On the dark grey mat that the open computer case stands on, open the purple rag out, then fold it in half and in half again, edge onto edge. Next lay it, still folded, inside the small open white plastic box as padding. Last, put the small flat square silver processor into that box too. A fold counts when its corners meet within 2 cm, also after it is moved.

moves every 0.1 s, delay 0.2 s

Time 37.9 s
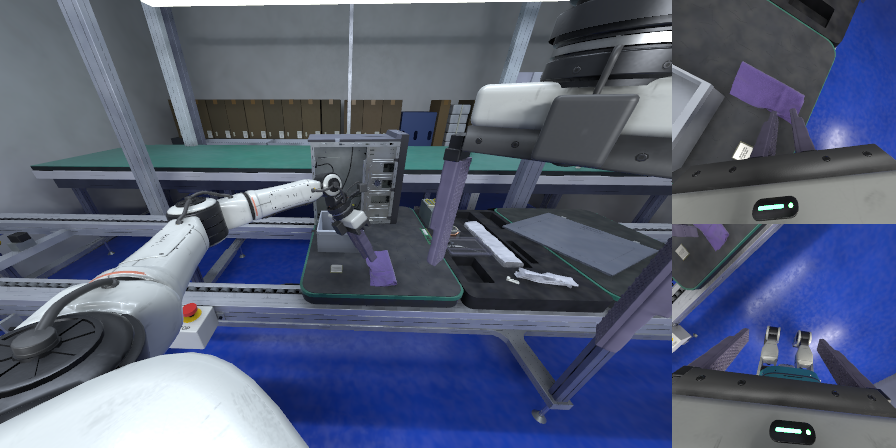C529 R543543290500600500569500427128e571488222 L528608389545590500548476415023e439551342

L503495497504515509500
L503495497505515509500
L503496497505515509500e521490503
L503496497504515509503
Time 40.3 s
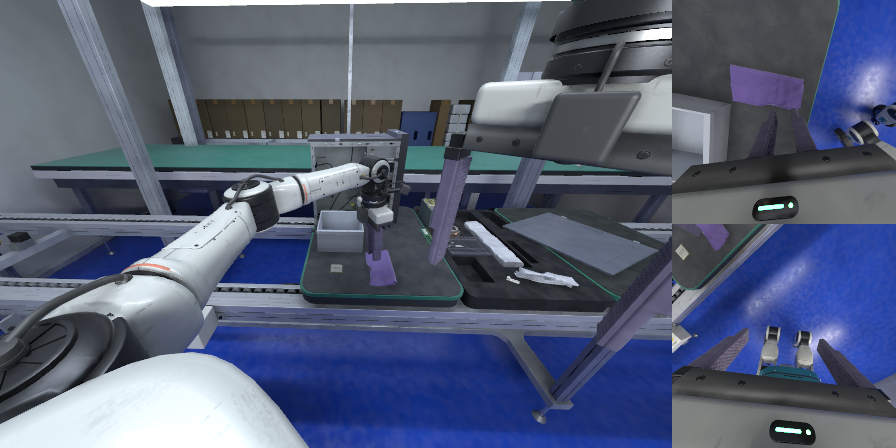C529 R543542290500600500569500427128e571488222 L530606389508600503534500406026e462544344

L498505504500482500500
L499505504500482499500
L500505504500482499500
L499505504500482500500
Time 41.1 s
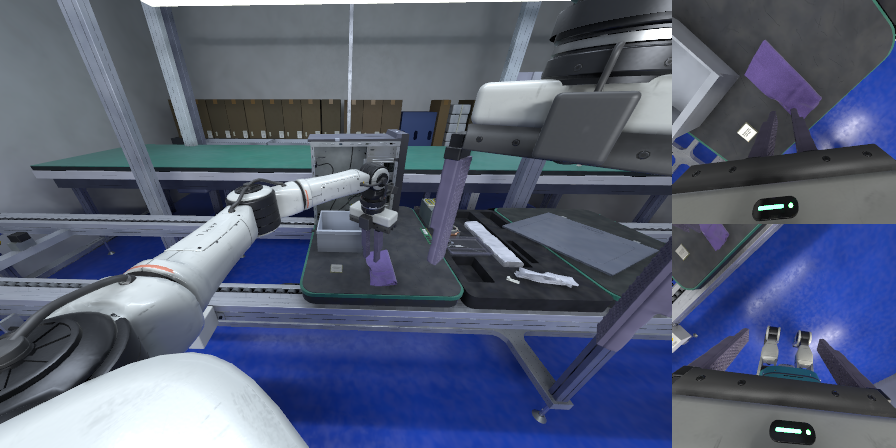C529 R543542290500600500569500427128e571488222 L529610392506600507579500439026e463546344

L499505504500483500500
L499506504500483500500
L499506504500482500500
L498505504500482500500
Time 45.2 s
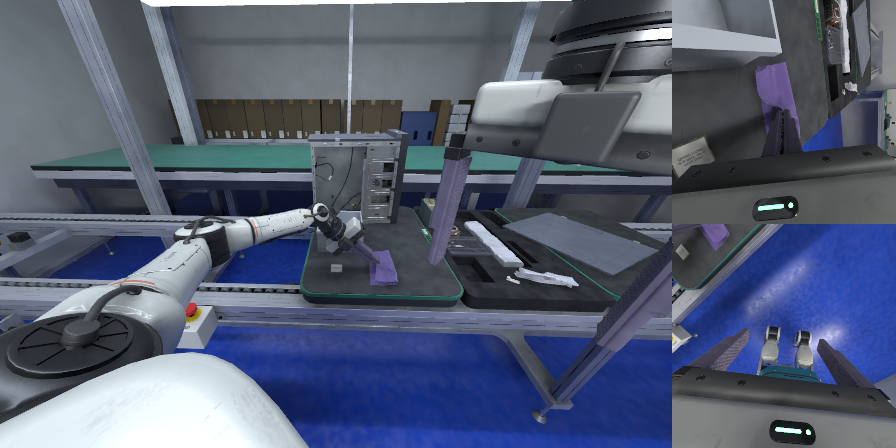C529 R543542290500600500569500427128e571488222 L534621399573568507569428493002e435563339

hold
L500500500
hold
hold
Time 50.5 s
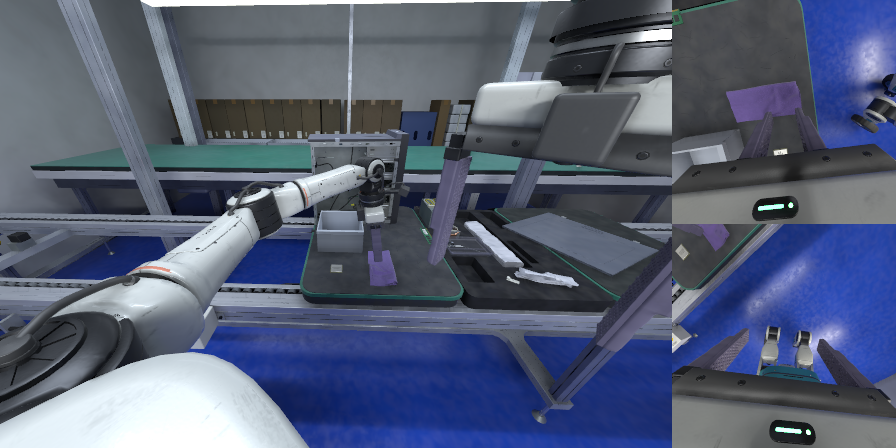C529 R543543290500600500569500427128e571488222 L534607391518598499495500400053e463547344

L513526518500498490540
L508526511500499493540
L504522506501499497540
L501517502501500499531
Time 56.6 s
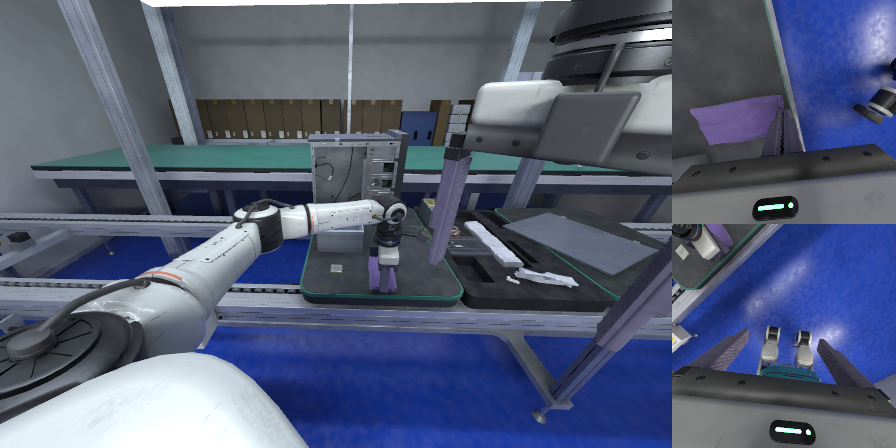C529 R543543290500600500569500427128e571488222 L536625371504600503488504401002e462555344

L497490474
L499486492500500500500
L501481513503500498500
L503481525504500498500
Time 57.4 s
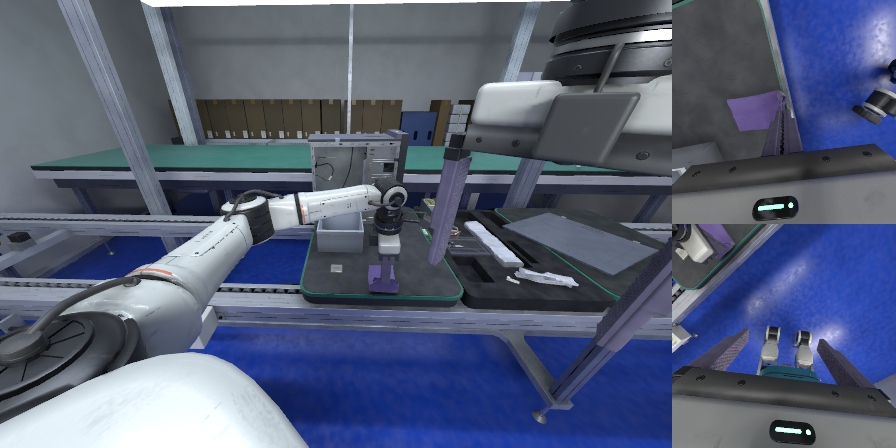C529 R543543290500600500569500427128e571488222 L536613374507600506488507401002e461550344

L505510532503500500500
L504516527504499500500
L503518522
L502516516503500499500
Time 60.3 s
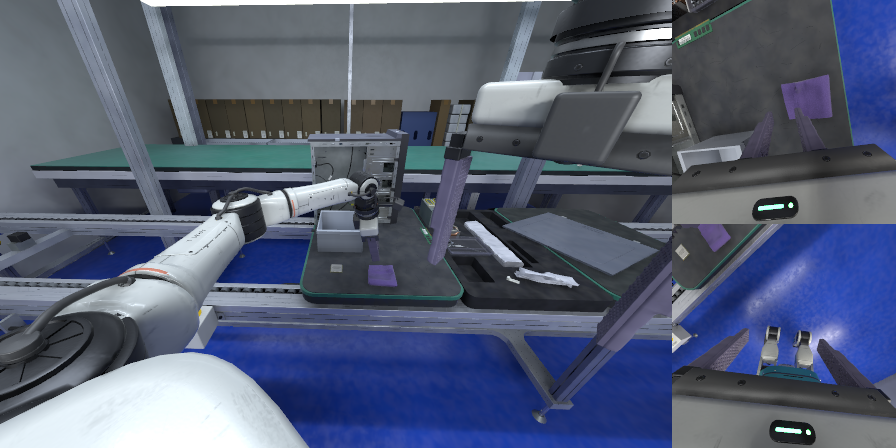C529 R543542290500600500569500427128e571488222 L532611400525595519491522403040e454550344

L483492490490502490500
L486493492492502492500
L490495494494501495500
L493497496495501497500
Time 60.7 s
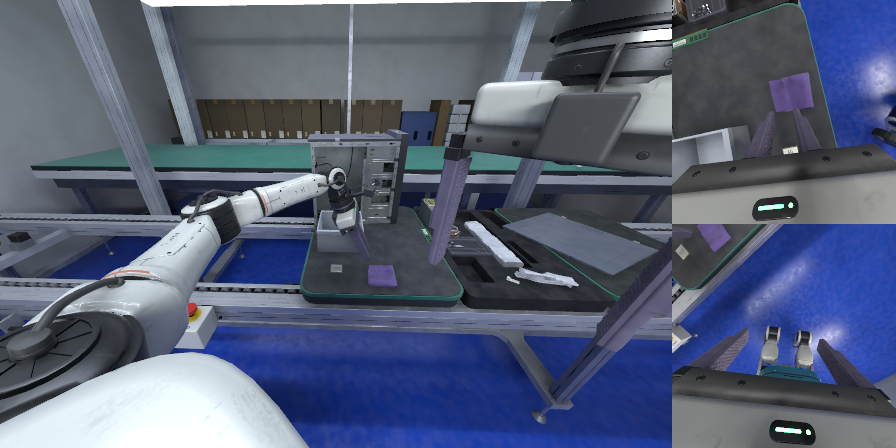C529 R543543290500600500569500427128e571488222 L523607394542591500489505401033e440551342

L497499498497501498500
hold
hold
hold
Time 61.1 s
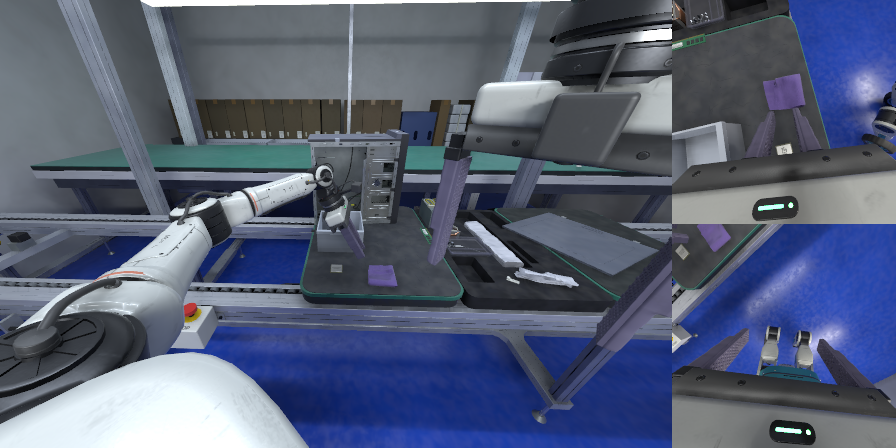C529 R543543290500600500569500427128e571488222 L521606393547588494488500401033e438551342

L502502499501499502500
L505504497501499505500
L510507494501500508500
L513510492501500511500
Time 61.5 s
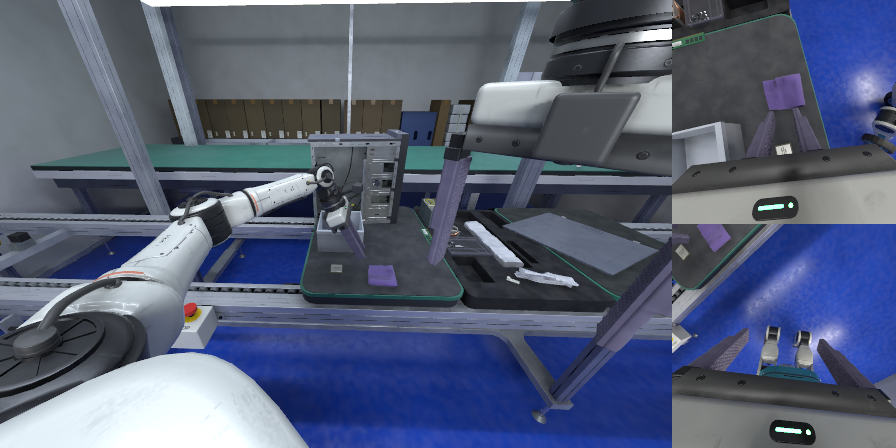C529 R543543290500600500569500427128e571488222 L521607392545589495489500401033e438551342

L516512490501499514500
L518513489502499516500
L518514488502499517500
L516514489502499515500
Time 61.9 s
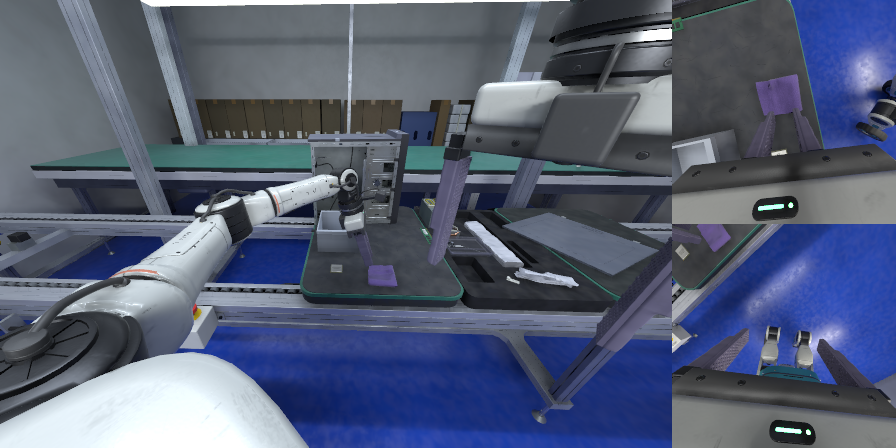C529 R543543290500600500569500427128e571488222 L529612388525597497489500401033e453551344

L512517493502500511500
L507520496501500506500
L503520498500500503500
L501517499
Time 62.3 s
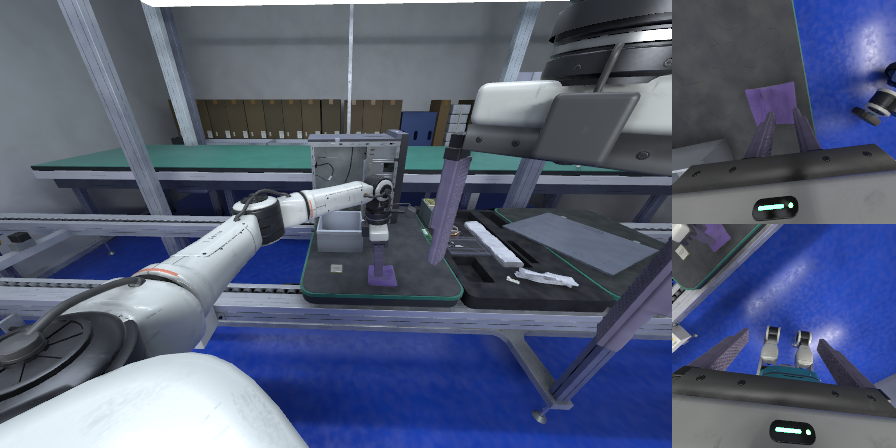C529 R543543290500600500569500427128e571488222 L534618385508600499490500401033e465551344

L500514500
L500511500
L501506502
L501503504
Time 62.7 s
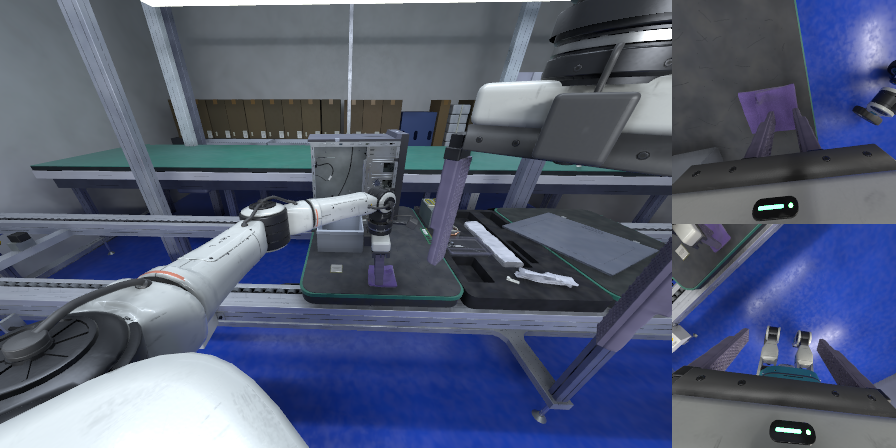C529 R543543290500600500569500427128e571488222 L534626384507600499490500401033e468554343

L501503506
L502501507500500500497
L502500508501500500496
L502500508501500500509
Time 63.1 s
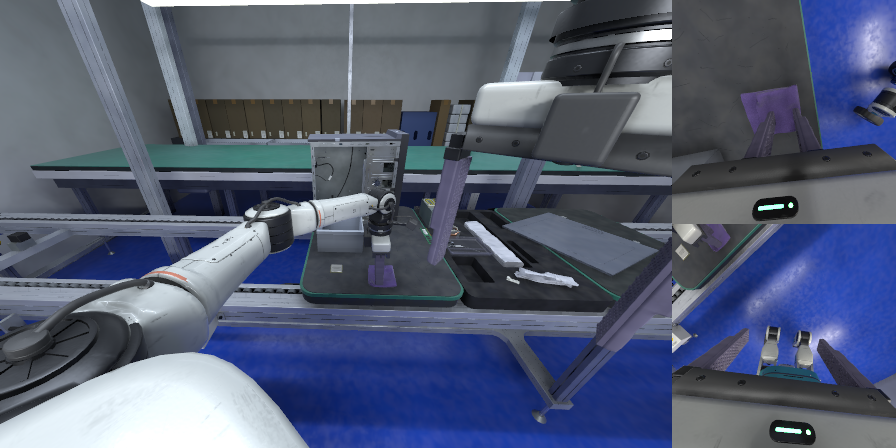C529 R543543290500600500569500427128e571488222 L535626386506600499490500401033e469554343

L502500507
L502500505
L502500503
hold
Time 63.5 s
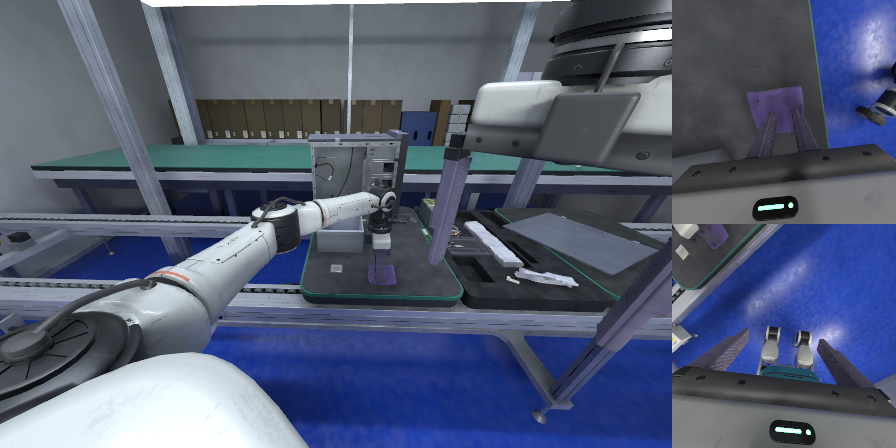C529 R543543290500600500569500427128e571488222 L536626389506600499490500401030e473554342

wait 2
L500501501
L500501502
L500500503
L500500503
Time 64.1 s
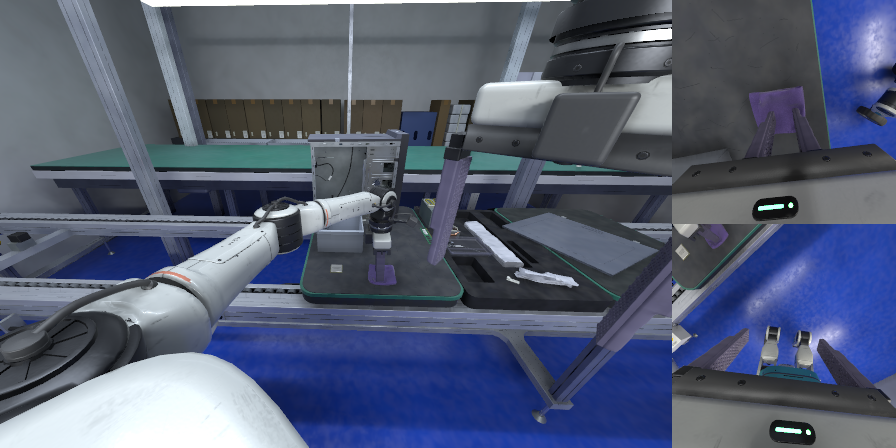C529 R543543290500600500569500427128e571488222 L536626390506600500490500401032e474554342

hold
L501499501
L500494501
L500488500500500499500
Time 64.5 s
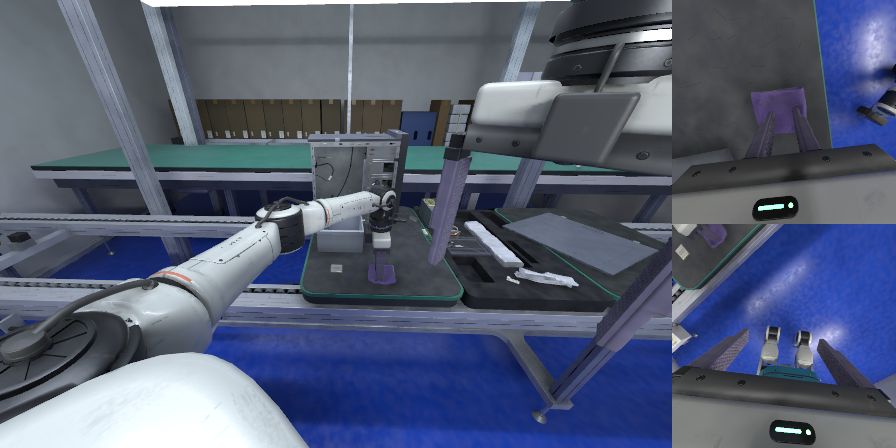C529 R543543290500600500569500427128e571488222 L536626391506600500490500401032e475554342

L497482500500500497500
L493478502499500495504
L487479504499499490500
L482481505498499486507
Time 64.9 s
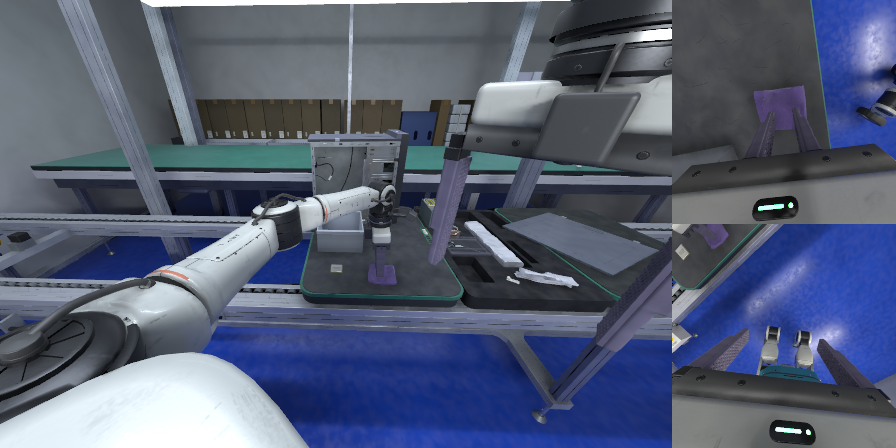C529 R543543290500600500569500427128e571488222 L535620391509600500490501401032e470551343

L479482506498500484500
L480483507498500484509
L482486505498499486500
L485488504499500488510
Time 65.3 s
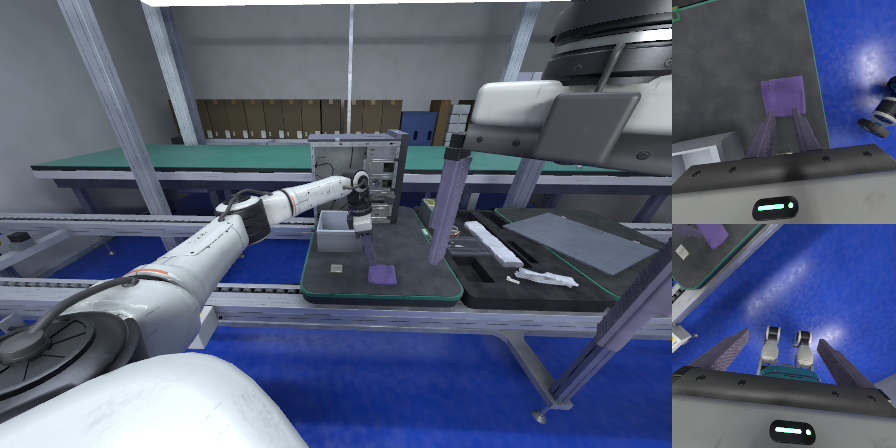C529 R543543290500600500569500427128e571488222 L527611394530595498491501400032e450551344

L489491503499500491500
L493494502499500494500
L497497501
hold
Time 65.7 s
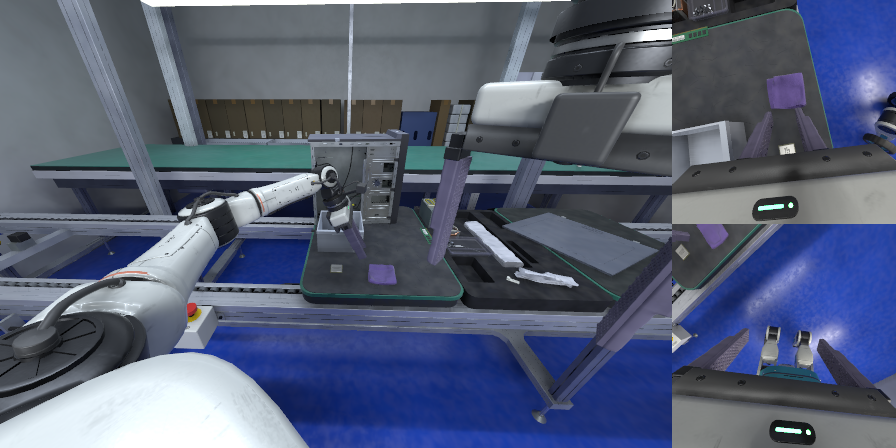C529 R543543290500600500569500427128e571488222 L522607395544590497492501400042e441552342

L500500500
hold
hold
hold
L505504501499500501500
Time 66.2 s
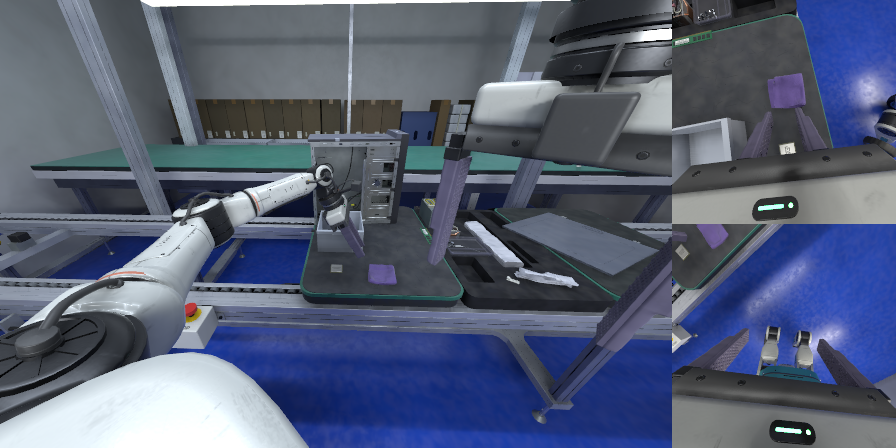C529 R543543290500600500569500427128e571488222 L521606395547588496492500400042e439552342

L511507502499500502503
L518511503499500503500
L524514505498500504504
L529518506498500505500
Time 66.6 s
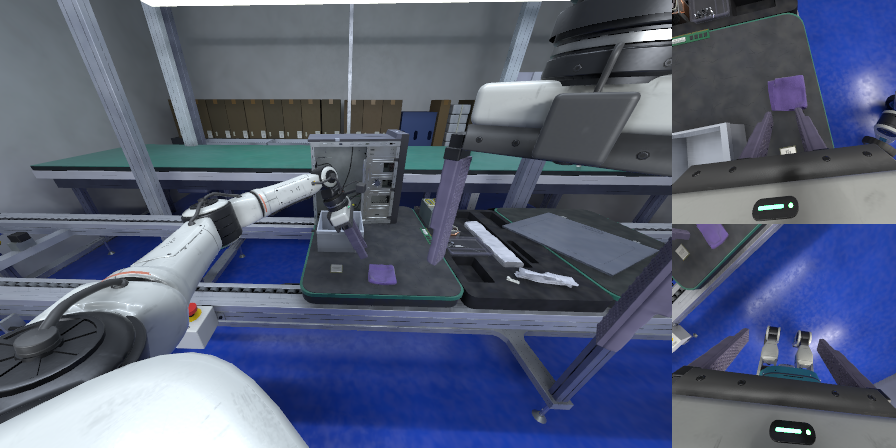C529 R543543290500600500569500427128e571488222 L525609396544590495491499400042e446553343

L529520506498500506500
L520523504
L511524502500499502500
L503522502
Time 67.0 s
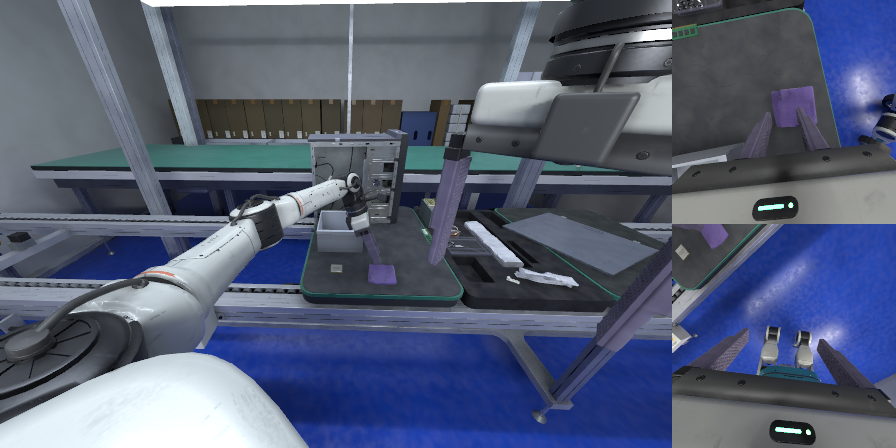C529 R543543290500600500569500427128e571488222 L536616398538592491491494401046e463553344

L502516501
L500512501
L500510500501500500494
hold
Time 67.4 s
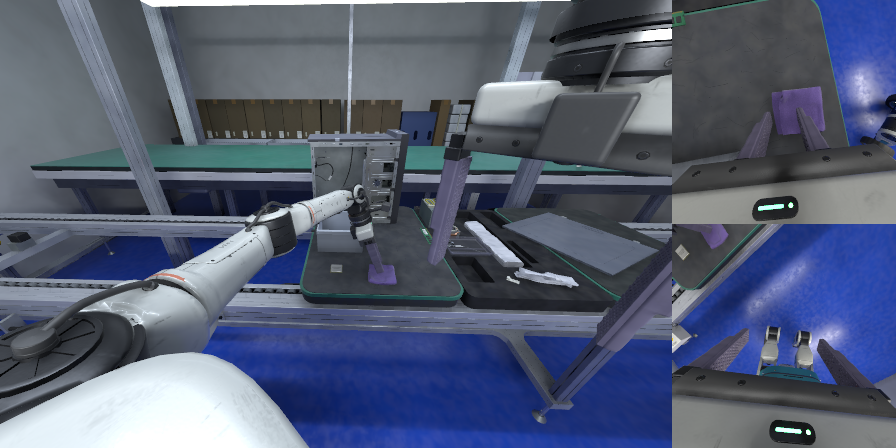C529 R543543290500600500569500427128e571488222 L538625399537593492492494400046e470557342

L499504499500500500487
L500504498
L499504497499500500494
L499504496
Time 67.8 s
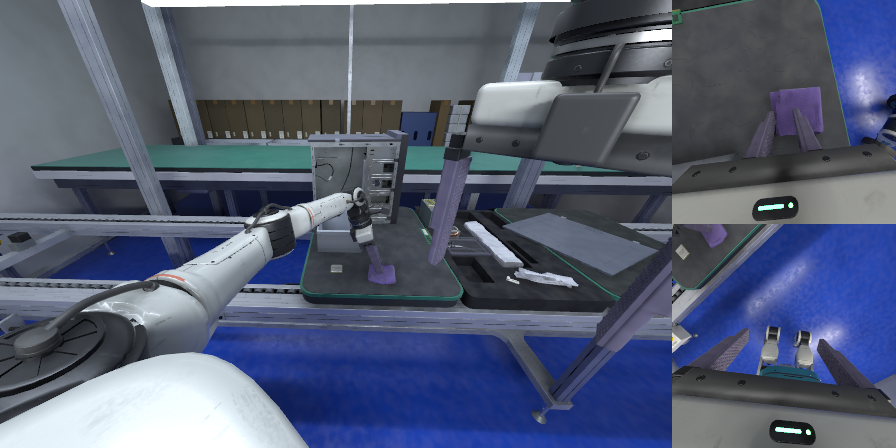C529 R543543290500600500569500427128e571488222 L538626398537592492492495400033e469557343

L499504497499500501493
L499504495
L499504496499500500493
L498504495498500500500
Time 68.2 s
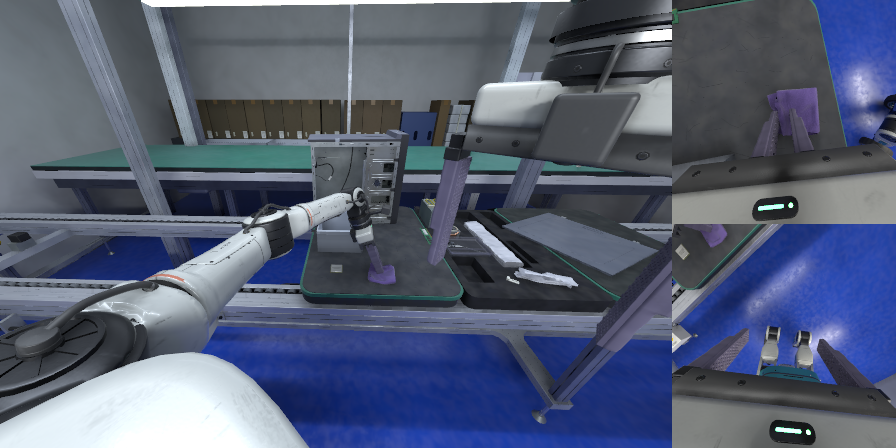C529 R543543290500600500569500427128e571488222 L538626397537592491492494401020e468558343

L499504496498500501495
L499504495497500501500
L499504495496500501495
L499504495495500501500
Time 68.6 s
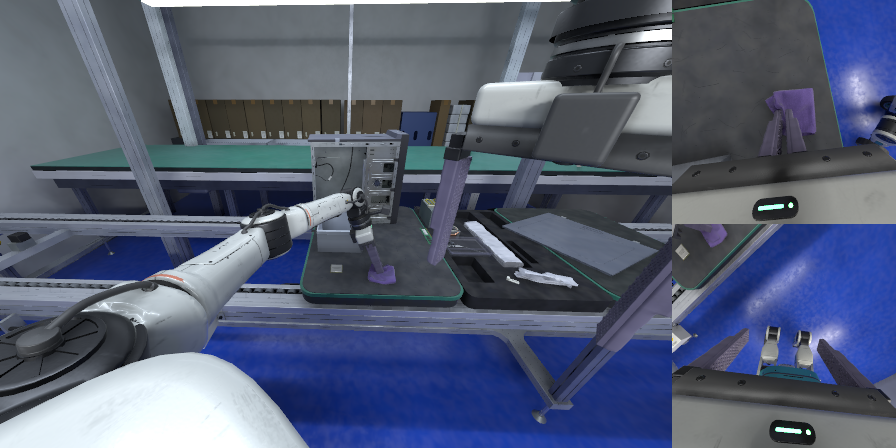C529 R543543290500600500569500427128e571488222 L538626395537592488492491401008e468558343

L499504495495501501500
L499504495495501501500
L499504495496500501500
hold
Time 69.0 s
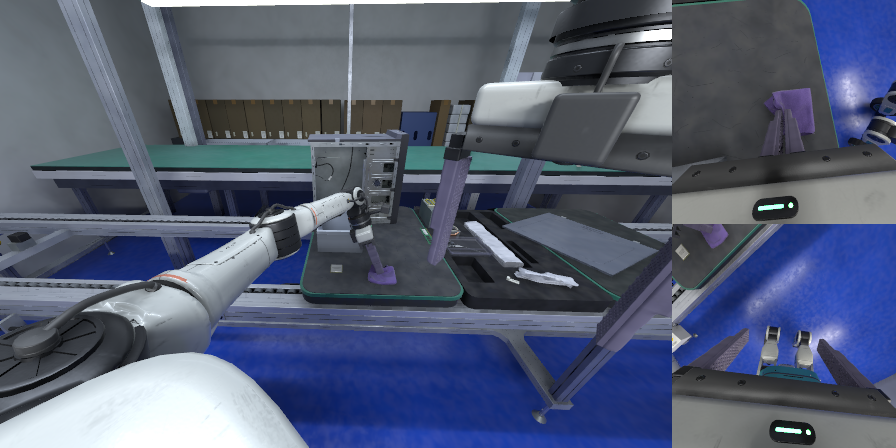C529 R543543290500600500569500427128e571488222 L537626394537591482492484402005e474557342

hold
hold
L499499496500500501500
L499492496502500501500
L499482497505500500500
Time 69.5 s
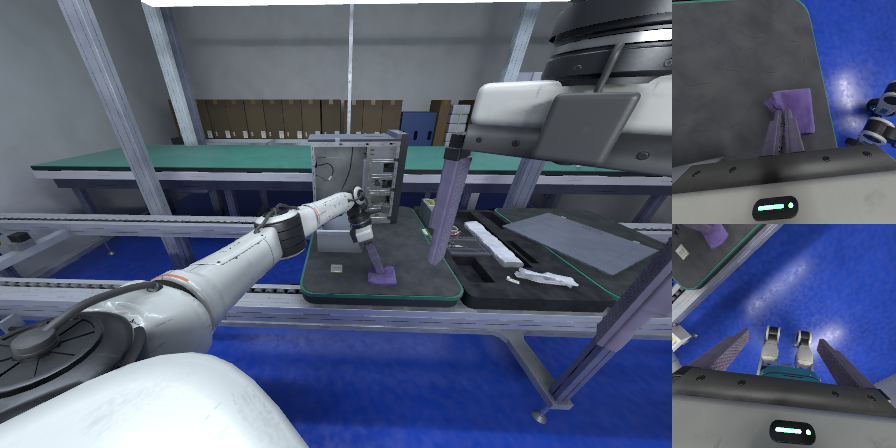C529 R543543290500600500569500427128e571488222 L537626393537591482492483402005e473557342

L499476497507500499500
L499478497506500499500
L500484497504500499500
L500492499
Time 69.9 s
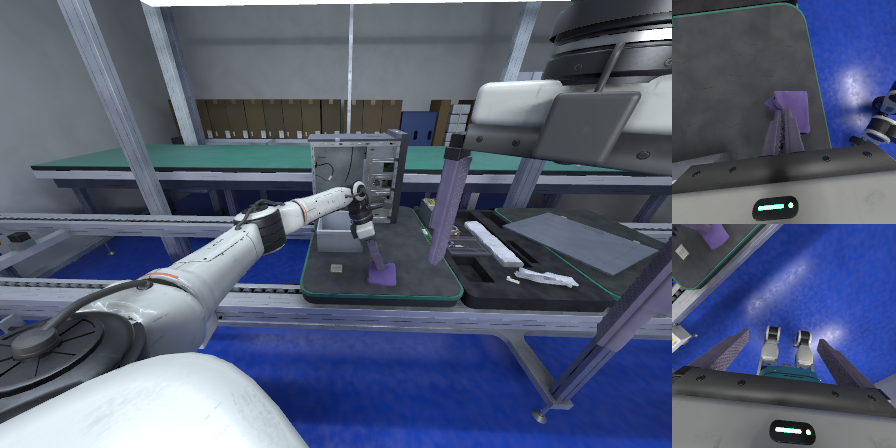C529 R543543290500600500569500427128e571488222 L537619392536593489492491401005e463555344

hold
hold
hold
hold
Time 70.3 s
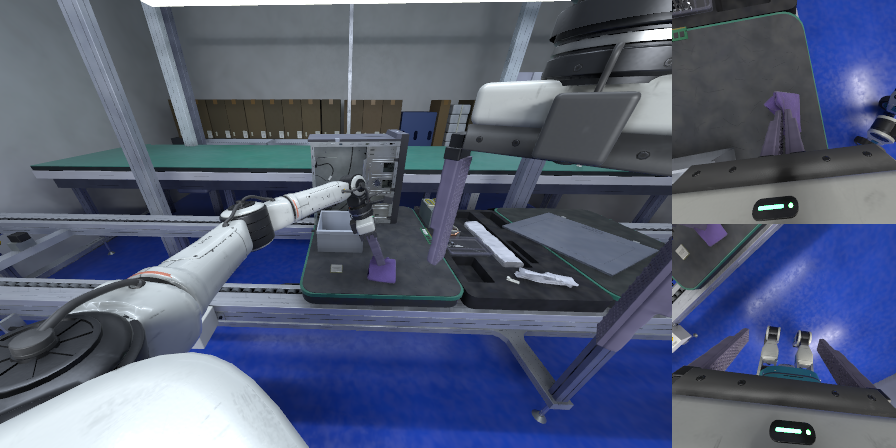C529 R543543290500600500569500427128e571488222 L537615391537593492492494400005e459554344

L499499500501496500500
L499498500501491499500
L498498499501487499500
L498497500501484499500
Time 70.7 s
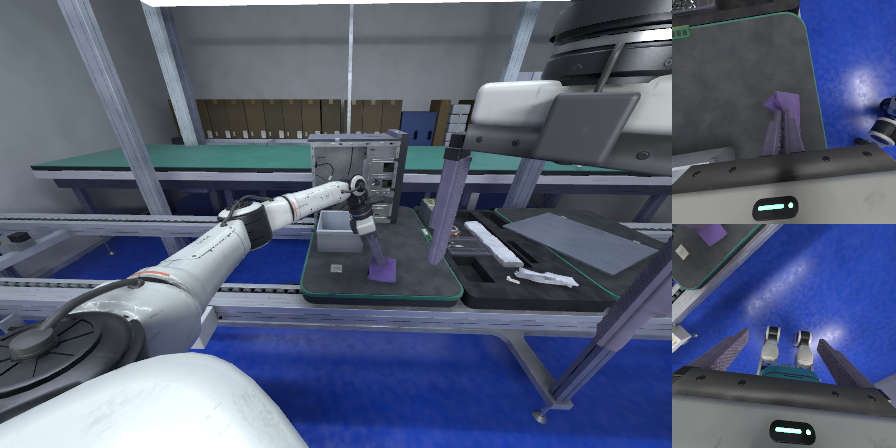C529 R543543290500600500569500427128e571488222 L537614391538592495499495400005e456554344

L498496500501482499500
L498496500501482499500
L498496500501482499500
L498496500501481499500
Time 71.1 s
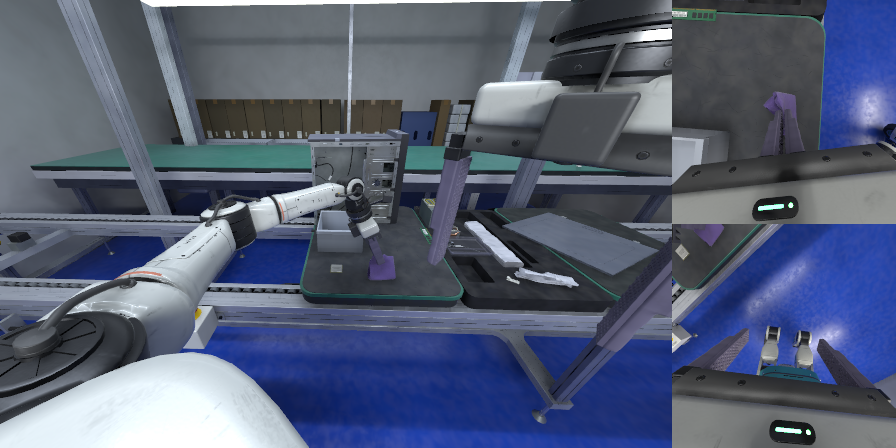C529 R543543290500600500569500427128e571488222 L536613391539592507525497403005e448554344

L497496500502481499500
L497496500502481499500
L498497500501481499500e496494500
L498497500501482500500
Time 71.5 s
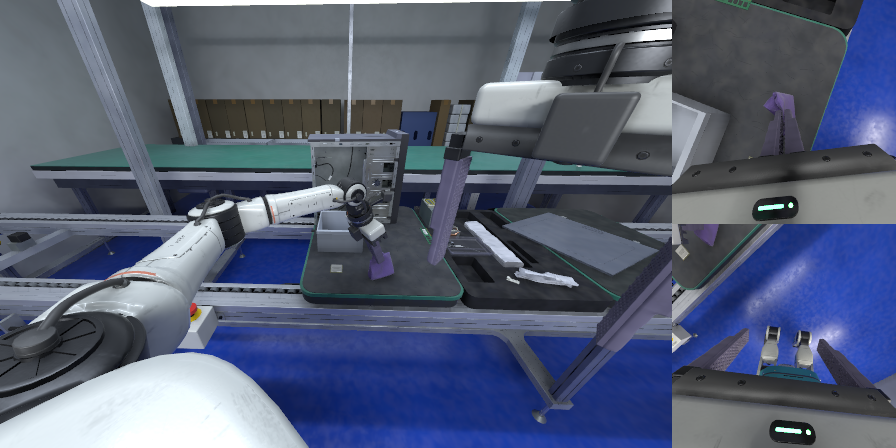C529 R543543290500600500569500427128e571488222 L535611391536591521551499414004e444553343

L498497500501485500500
L499498500500489500500
L499499500500494500500
hold
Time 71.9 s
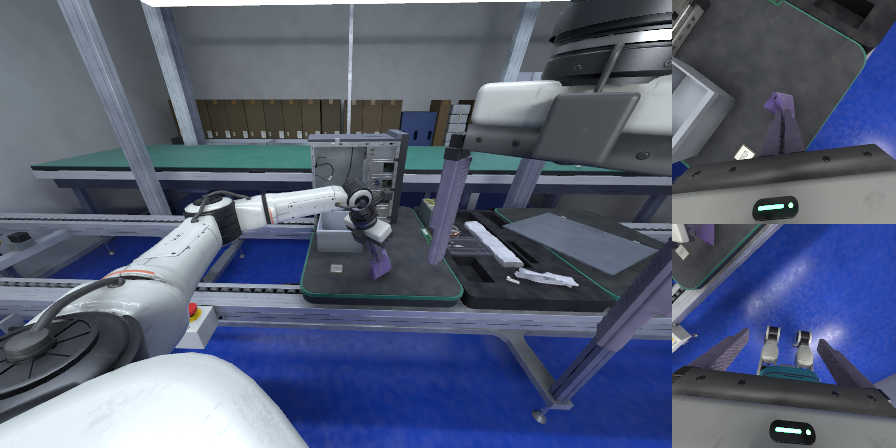C529 R543543290500600500569500427128e571488222 L534610391530591529569500428004e444551343

L500500500
hold
hold
hold
hold
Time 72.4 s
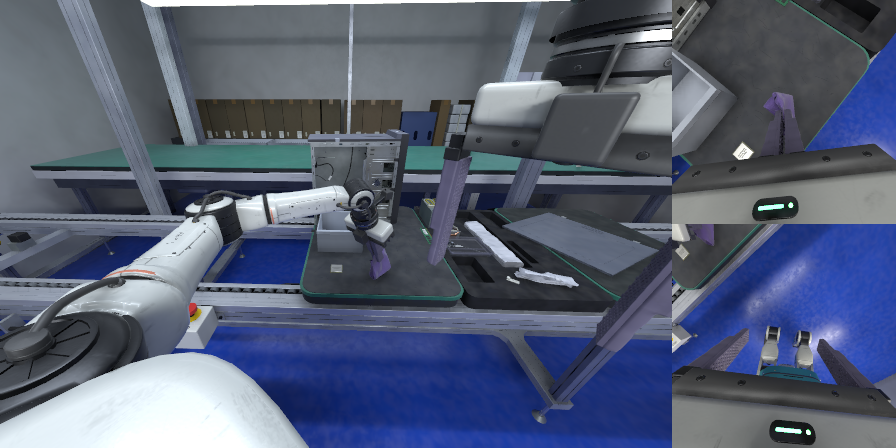C529 R543543290500600500569500427128e571488222 L534610391530591530570500429004e444551343

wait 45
L499494500
L498486501
L496476502
L494471504500499499500
L492471507501494499500
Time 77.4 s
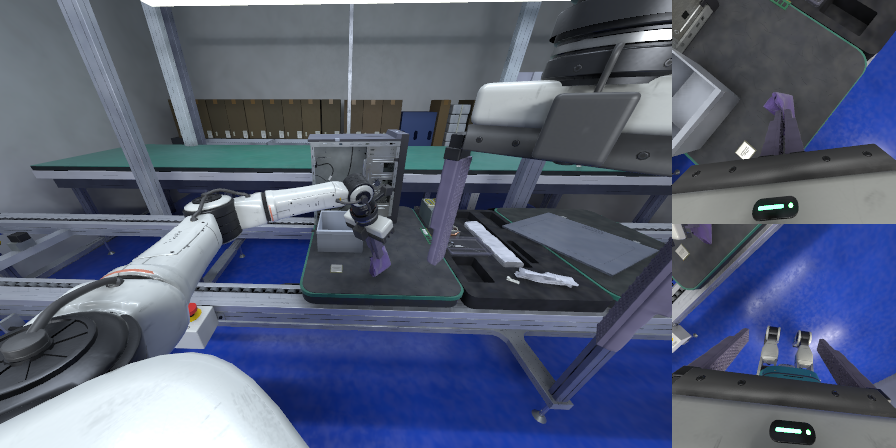C529 R543543290500600500569500427128e571488222 L533606392530591530570500429004e444550343

L491474510502488498500
L489478513503484498500
L488481516504483498500
L489483518504483497500
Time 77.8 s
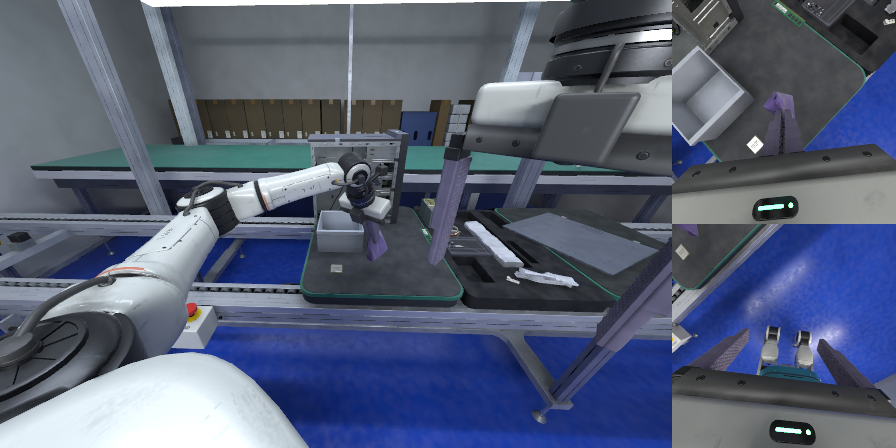C529 R543543290500600500569500427128e571488222 L530593395528589536579500438004e442547343

L489485520504483497500
L487488526502483499500
L486490532501482500500
L486492537501482500500
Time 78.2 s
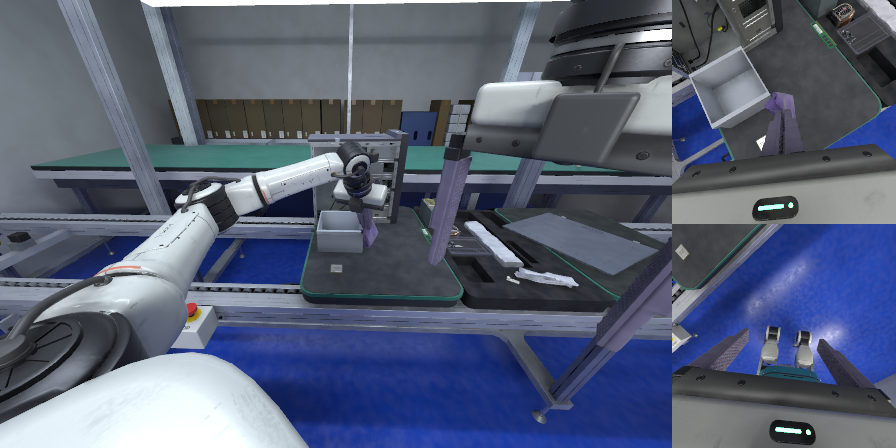C529 R543543290500600500569500427128e571488222 L524586404521586547592499461004e442545343

L487495539501483500500
L489497535500486500500
L491498528500488500500
L493498521501491500500
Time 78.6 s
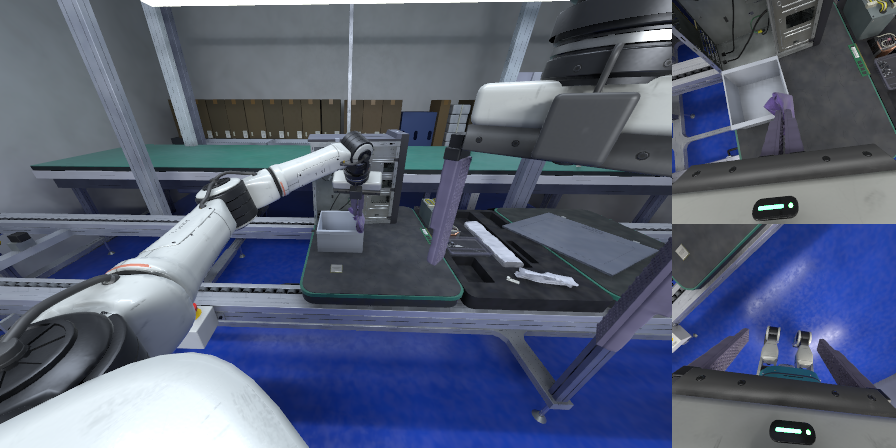C529 R543543290500600500569500427128e571488222 L518583420508586550599499486004e451543344

L495498514501494500500
L497499508501497500500
hold
hold
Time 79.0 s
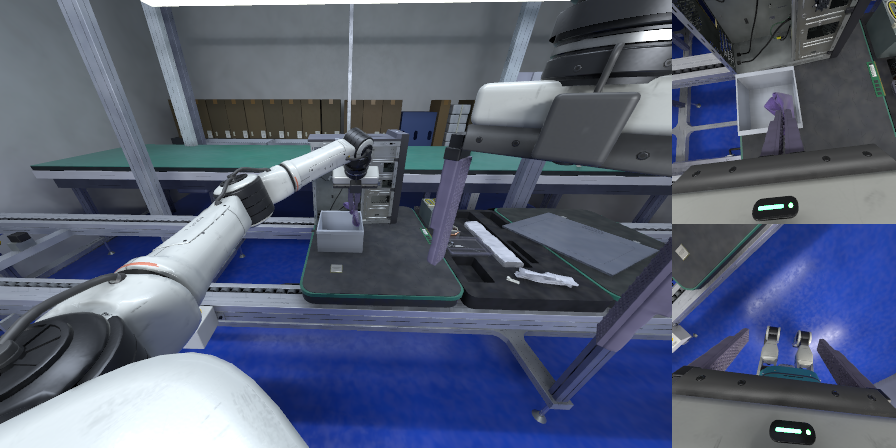C529 R543543290500600500569500427128e571488222 L515582428502586551600499498004e460541344

hold
L501501507501500500500
L502503515
L504505524502500500500
L505509530504500500500
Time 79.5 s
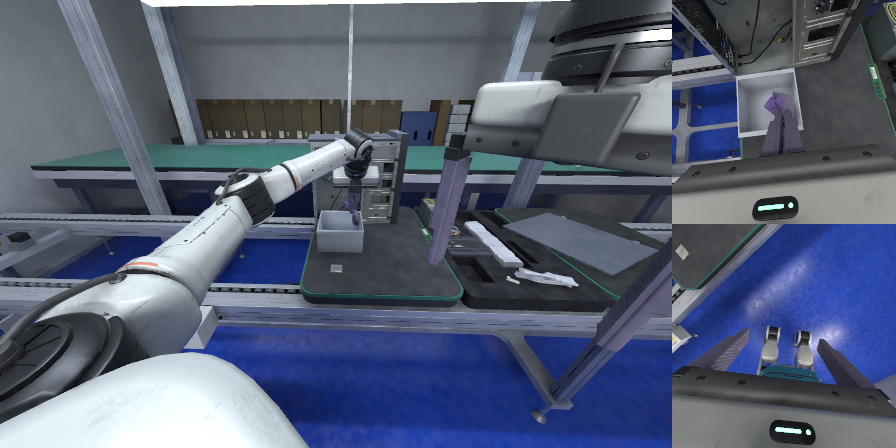C529 R543543290500600500569500427128e571488222 L515583429502585552600499498004e461541344

L504520528504500501500
L503532522504501501500
L502540514
L500543506
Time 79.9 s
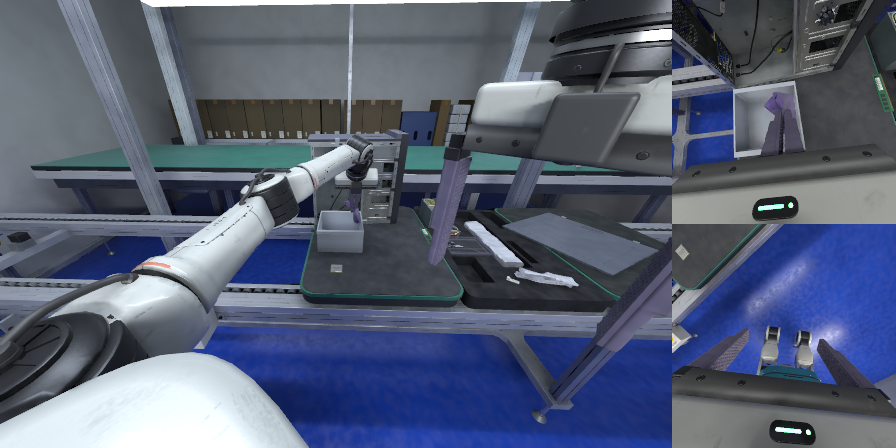C529 R543543290500600500569500427128e571488222 L517588441501584554600500498004e474541343

L497540502
L493536502
L486528501499500499500
L479522501497500499500
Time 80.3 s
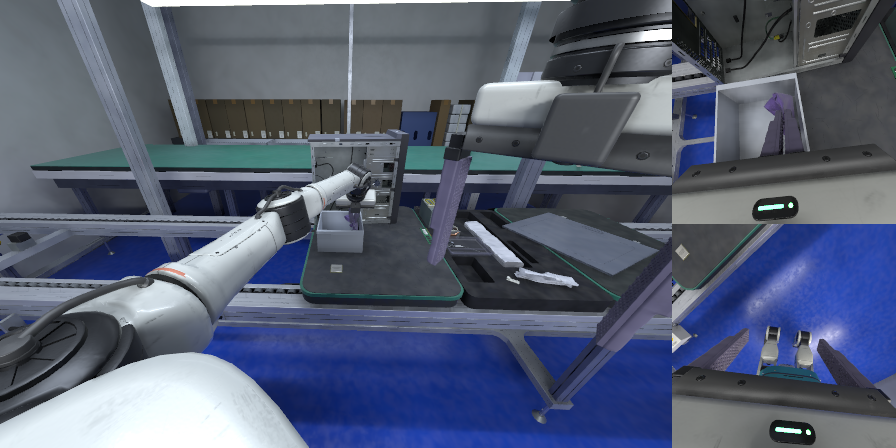C529 R543543290500600500569500427128e571488222 L516607444501582557600501497004e477551342

L478518501496500500500
L481517500
L485515500498499500500
L487512501498500500500
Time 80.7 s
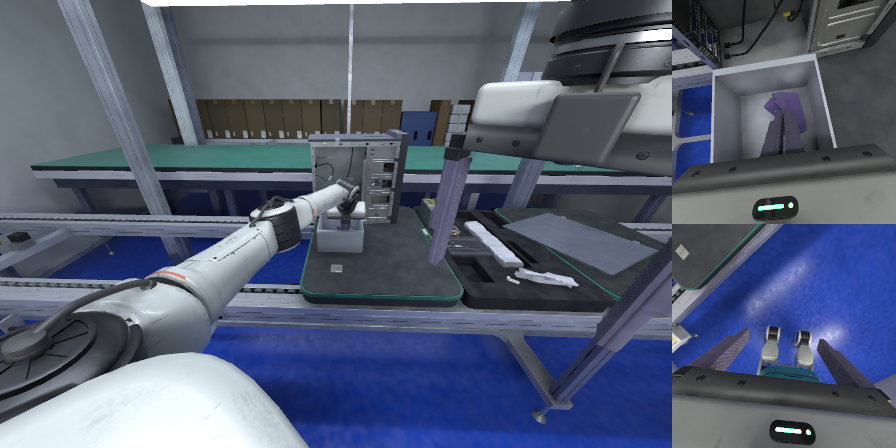C529 R543543290500600500569500427128e571488222 L509616445502584554600500497004e473554342

L494506500
hold
hold
L500500500
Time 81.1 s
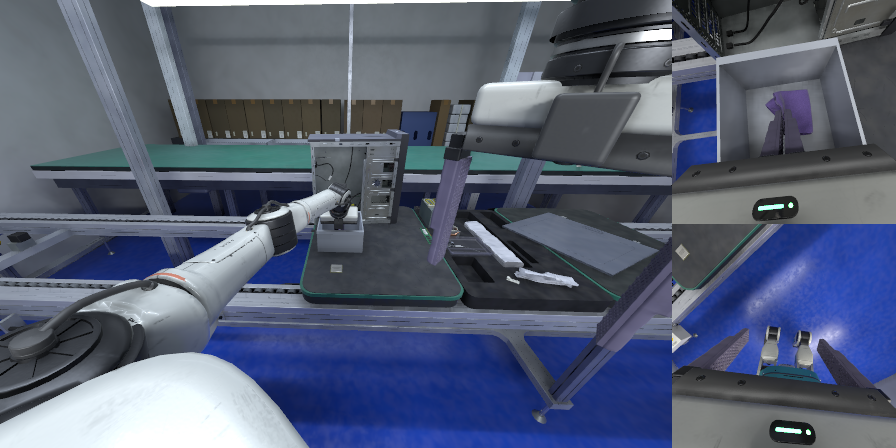C529 R543543290500600500569500427128e571488222 L504621445502585552600500497004e470556343

hold
L500500500
L499500500500499500516
L496500500
L492500500
L488500500
